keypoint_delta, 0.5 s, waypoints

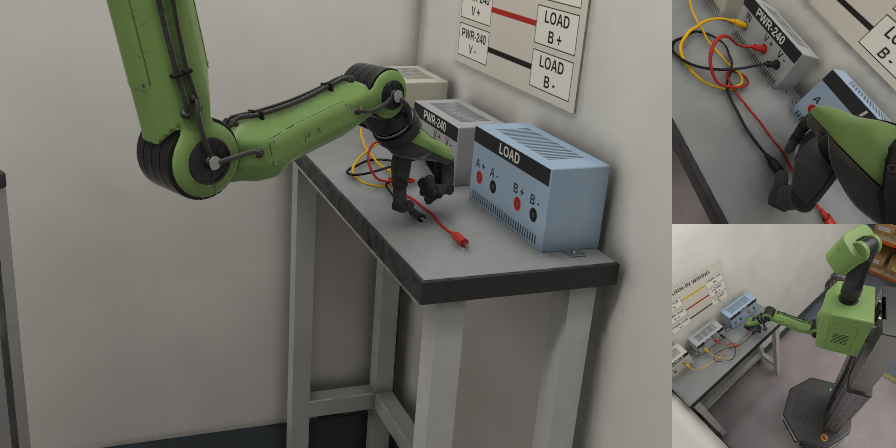R 141 445 1242, 8 100 -2, 73 -4 68, 15, tips 17 26 107, 17 68 108, 6 43 74, -10 40 66. Base. Camera 460, 1 36 93, 100 -4 0

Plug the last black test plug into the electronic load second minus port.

R500520499496500499503500505t500500500m500500500r500500500 B500500500
